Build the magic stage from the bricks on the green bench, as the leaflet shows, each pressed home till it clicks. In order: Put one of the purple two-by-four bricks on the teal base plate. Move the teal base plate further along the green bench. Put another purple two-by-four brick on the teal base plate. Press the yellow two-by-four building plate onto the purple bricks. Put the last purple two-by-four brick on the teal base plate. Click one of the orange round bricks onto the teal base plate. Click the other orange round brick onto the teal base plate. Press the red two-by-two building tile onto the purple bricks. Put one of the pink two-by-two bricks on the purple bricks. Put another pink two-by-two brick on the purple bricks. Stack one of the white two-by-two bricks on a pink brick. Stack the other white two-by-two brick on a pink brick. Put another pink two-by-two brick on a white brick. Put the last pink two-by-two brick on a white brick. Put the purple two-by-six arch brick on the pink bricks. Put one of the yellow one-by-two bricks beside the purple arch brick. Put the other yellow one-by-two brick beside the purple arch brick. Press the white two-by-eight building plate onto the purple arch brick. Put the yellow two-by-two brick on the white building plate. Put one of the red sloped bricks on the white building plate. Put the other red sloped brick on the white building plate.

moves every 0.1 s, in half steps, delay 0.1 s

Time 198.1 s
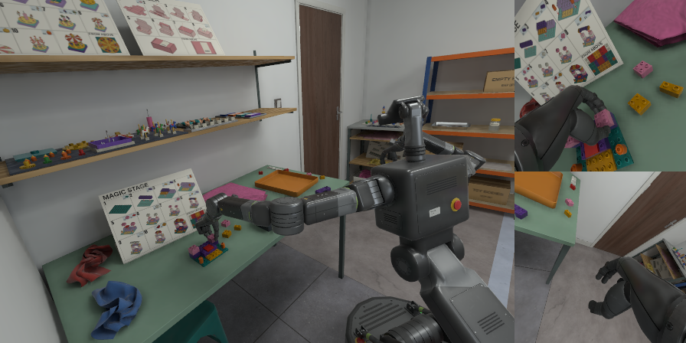C519 R674627583500600500465500594044t515517625i524576625m506576625r490540566l479539560e750615540 L436649478501600502576501435026t515475624i524435626m507434625r490457556l478458551e512591410

L502498500t502486497i499508498m499506498
Lt500501500i500501500m500501500
Li500499500m500499500
L502494500t500501500i500498500m500498500
L504474500t500501500i500498500m500498500
L508450504500498500500t500502500i500497500m500497500
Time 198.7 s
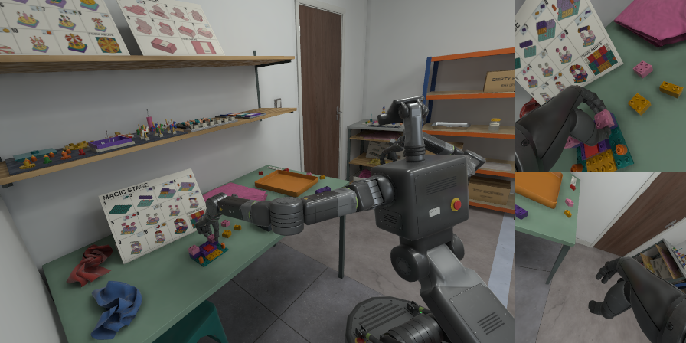C519 R674627583500600500465500594044t515517625i524576625m506576625r490540566l479539560e750615540 L436649478501600502576500435030t515478624i524433626m507433625r490457556l478458551e512591410

L531432517500496500500t500507500i500490500m500492500r500502504l500501503
L556428534500494500500t500510500i499487500m500488500
L578444547t500507500i499490499r500502507l501502506
L591464554498494500500l501501504
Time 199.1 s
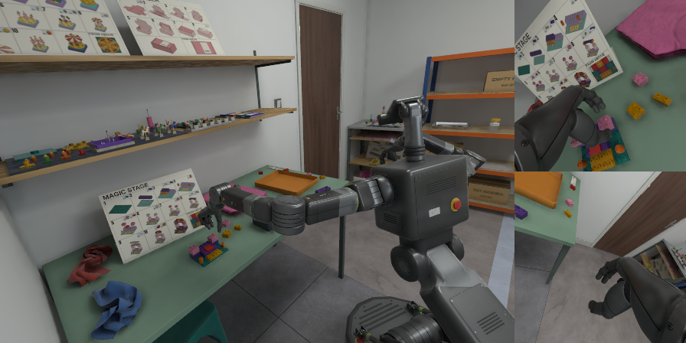C519 R674627583500600500465500594044t515517625i524576625m506576625r490540566l479539560e750615540 L441638481501600502578500437045t515484624i524424626m507424625r490459559l478459553e513589408

L597482556498494500500r500500503
L601490559500494500500r500500502l500500502
L601496559500494500500r500500502
L599498560500494498500l500500502
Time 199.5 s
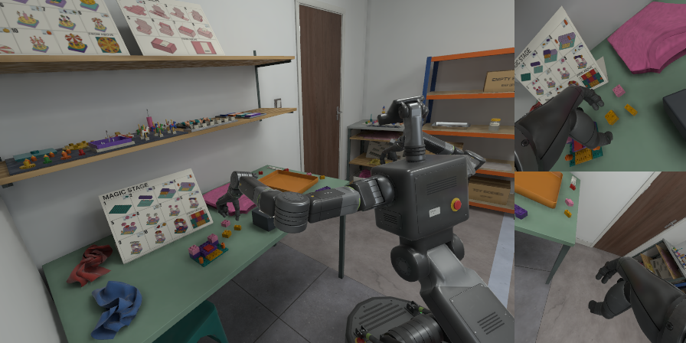C519 R674627583500600500465500594044t515517625i524576625m506576625r490540566l479539560e750615540 L460633492500600501580501440053t515488624i523419625m507419625r490459563l479461557e515586406

L599498560500494498500r500500502e483520523
L599498560500494500500e477528533
L599496558500494500500m499500500e472538547
L599498560
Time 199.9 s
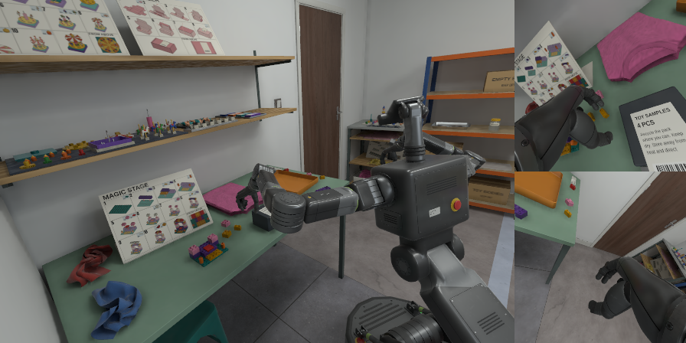C519 R674627583500600500465500594044t515517625i524576625m506576625r490540566l479539560e750615540 L480633504500600501583501444053t515488624i523419625m507419625r490459566l478461559e512589410

L599498560500496500500
L599500558498494500500
L601498559498494498500
L599498560498494498500
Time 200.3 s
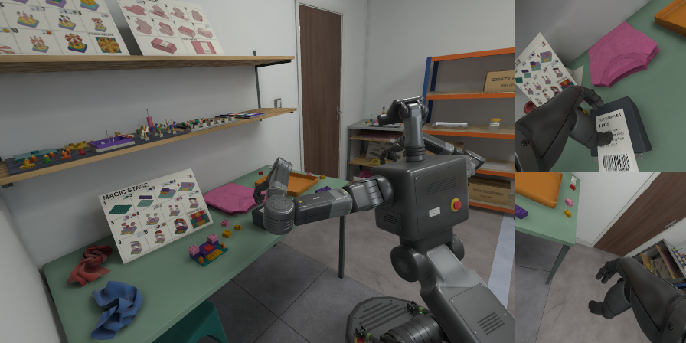C519 R674627583500600500465500594044t515517625i524576625m506576625r490540566l479539560e750615540 L499633515500600501585501447053t515488624i523419625m506419625r490459566l478461559e506599424

L599498560500494500500
L599502558500494500500e500542632
L599506558498494500500e506514628
L597514556498494500500e511494620
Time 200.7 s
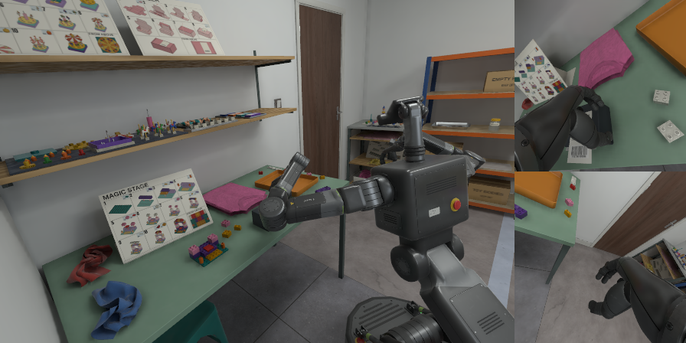C519 R674627583500600500465500594044t515517625i524576625m506576625r490540566l479539560e750615540 L519633527501600501587500451053t515488624i523419625m506419625r490459566l478461559e503611450

L590530550e517490603
L580544544500496500500e520490587
L555552530500496500500e517494557
L529552517500496500500e509496528
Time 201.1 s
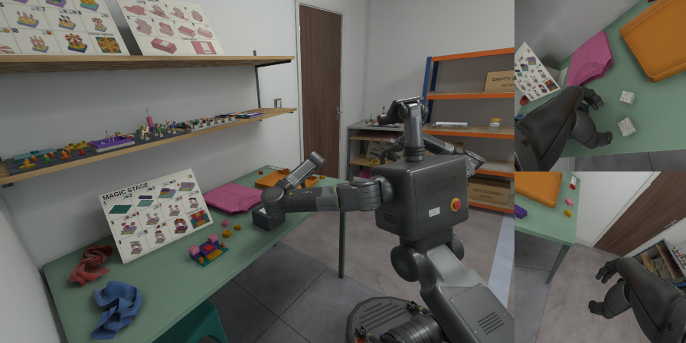C519 R674627583500600500465500594044t515517625i524576625m506576625r490540566l479539560e750615540 L537639538500600500589500454053t515488624i523419625m506419625r490459566l478461559e506610471

L510544504e502498506
L502532500e500498498
Le498500496
L500504498
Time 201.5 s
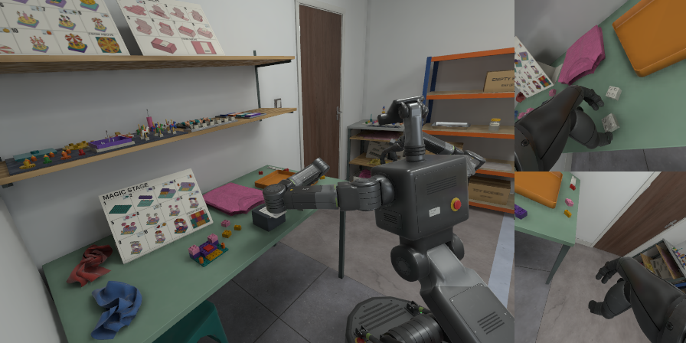C519 R674627583500600500465500594044t515517625i524576625m506576625r490540566l479539560e750615539 L541648540500600500590500455053t515488624i523419625m506419625r490459566l478461559e507609475

hold
hold
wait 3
L498500498
hold
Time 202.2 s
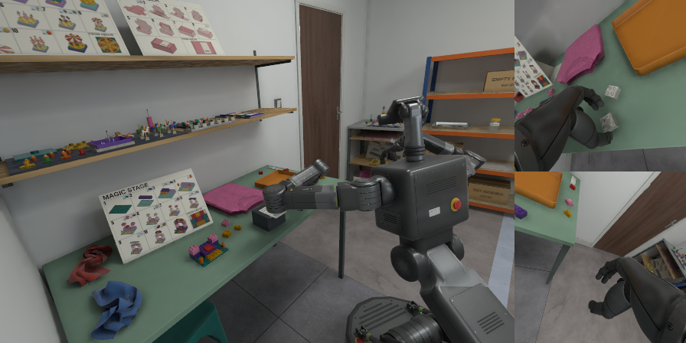C519 R674627583500600500465500594044t515517625i524576625m506576625r490540566l479539560e750615540 L541649540500600500589500455053t515488624i523419625m506419625r490459566l478461559e507609474

L498498496
hold
L500498498
hold
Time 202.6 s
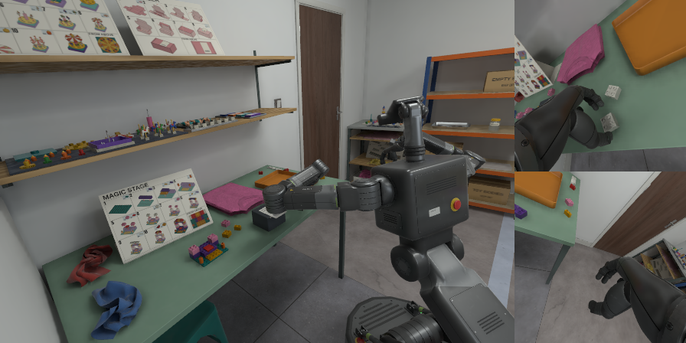C519 R674627583500600500465500594044t515517625i524576625m506576625r490540566l479539560e750615540 L541649540500600500589500455053t515488624i523419625m506419625r490459566l478461559e507609474

L500504498t500495500i500505500m500505500
L502514496500498500500e500498500
L502522494t500495500i500505500m500505500e500496500
L502524496t500496500i500504500m500505500e498494498
L500520496t500496500i500504500m500505500e500498498
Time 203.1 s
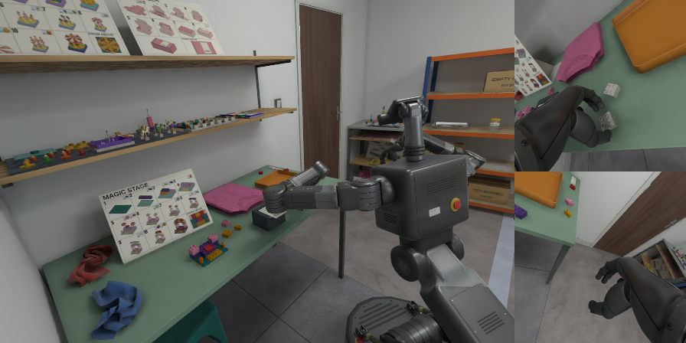C519 R674627583500600500465500594044t515517625i524576625m506576625r490540566l479539560e750615540 L541652539500600500590500456044t515483624i523424625m506424625r490459566l478461559e507609474

L500512498t500496500i500504500m500505500
L500506498t500496500i500504500m500505500
Lt500496500i500504500m500505500
Lt500496500i500504500m500505500
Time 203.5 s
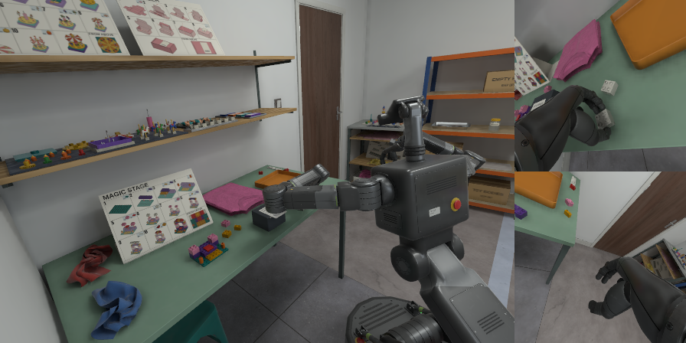C519 R674627583500600500465500594044t515517625i524576625m506576625r490540566l479539560e750615540 L541655539500600500590500456034t515479624i523429625m506430625r490459566l478461559e507609473

Lt500495500i500504500m500505500
Lt500501500i500504501m501500500
Lt500498499i500499500m500502499
Lt501488497i500503498m500506497r500500499l501500499
